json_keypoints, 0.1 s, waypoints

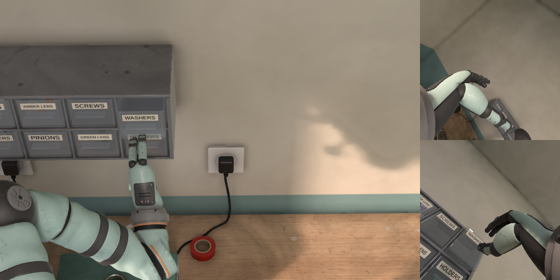R 344 -620 1370, 77 -64 -8, 6 -6 100, 26, tips 13 20 105, 18 58 105, 4 59 105. L 269 103 1578, 10 -98 16, -99 -10 3, 81, tips 13 10 103, 18 -89 104, 3 -89 105. Camera -377 -83 2245, 51 -51 -69, -71 -70 -1
{"right": {"points": [251.7, -543.7, 1380.5, 342.2, -619.0, 1347.6, 345.0, -621.6, 1393.1], "thumb": [12.5, 20.2, 104.8], "index": [17.7, 58.3, 105.3], "middle": [3.5, 58.6, 105.5]}, "left": {"points": [256.2, 220.8, 1558.7, 218.7, 98.0, 1579.9, 318.7, 108.1, 1576.6], "thumb": [12.7, 10.2, 103.3], "index": [17.8, -89.0, 104.3], "middle": [3.4, -89.4, 105.3]}}

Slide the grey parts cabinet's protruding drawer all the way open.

{"right": {"points": [272.7, -566.8, 1380.6, 364.1, -641.7, 1354.6, 366.1, -643.6, 1386.2], "thumb": [12.6, 28.4, 104.8], "index": [17.7, 51.3, 105.4], "middle": [3.5, 50.6, 105.6]}, "left": {"points": [256.1, 220.6, 1558.8, 218.6, 97.8, 1579.9, 318.6, 107.9, 1576.7]}}
